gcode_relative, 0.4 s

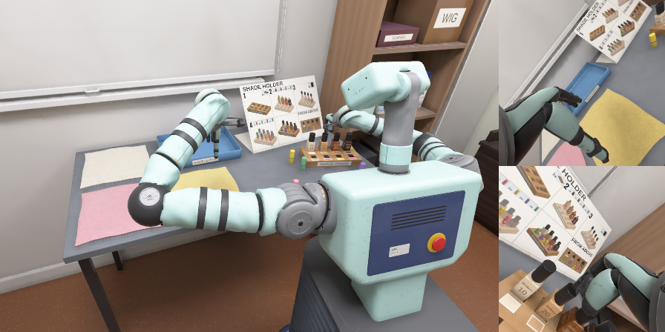R 665 -153 128, 31 -5 -95, 94 -14 31, 0, tips 17 37 68, 15 38 104, 6 37 63. L 452 364 231, 0 0 -100, -100 0 0, 81, tips 13 10 103, 18 -89 104, 3 -89 105. Base. Camera -341 476 707, 79 -23 -56, -25 -97 4

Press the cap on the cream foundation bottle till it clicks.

T1 G91 G1 X3.6 Y20.5 Z7.2
T1 M100 (index) -0.2 2.7 1.2
T2 G91 G1 X-0.9 Y0.0 Z0.5
